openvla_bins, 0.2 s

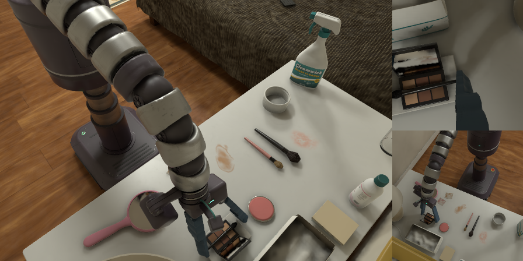R 21 285 679, 14 85 51, -80 40 -45, 113. Camera 745, 0 -59 -81

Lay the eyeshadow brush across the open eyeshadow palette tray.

122 114 119 128 128 128 248
